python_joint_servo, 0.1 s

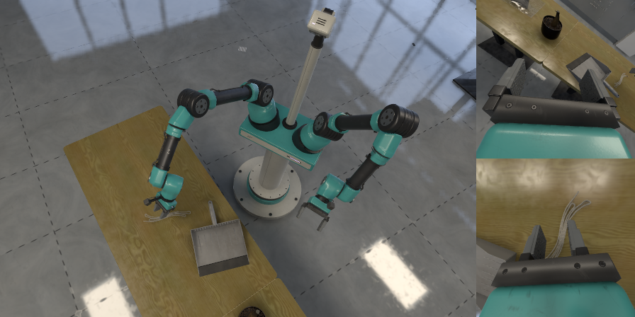R joints 9 53 73 129 -24 44, 806 -303 95, 52 -13 -84, -30 -95 -4, 40. L joints 24 17 133 153 43 3, 557 324 271, 94 -5 -35, 1 -99 16, 94. Camera 1162 210 1583, -47 -20 -86, -49 87 7
right.servo_j([0.161, 0.925, 1.276, 2.259, -0.427, 0.775])
right.gripper.move(0.040)
left.servo_j([0.414, 0.300, 2.329, 2.663, 0.744, 0.044])
left.gripper.move(0.094)

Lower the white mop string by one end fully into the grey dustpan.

right.servo_j([0.165, 0.981, 1.152, 2.274, -0.551, 0.846])
